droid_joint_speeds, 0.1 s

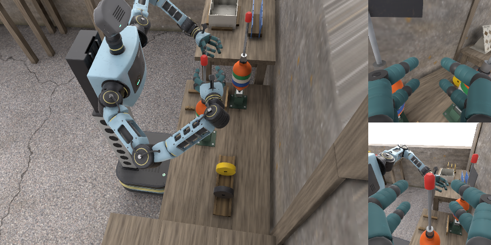R joints 71 48 -43 87 -30 81 -147, 453 -109 1280, -25 96 -12, 97 26 0, 59, tips 19 -38 131, 19 38 131, -19 38 131, -19 -38 131. L joints 60 106 -86 132 -142 -18 -46, 450 253 1061, 74 -65 -18, -64 -76 11, 30, tips 19 23 131, 19 -23 131, -19 -23 131, -19 23 131. Torso joints 715. Base. Camera 556 -884 2125, -16 53 -83, 98 16 -8

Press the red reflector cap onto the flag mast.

done
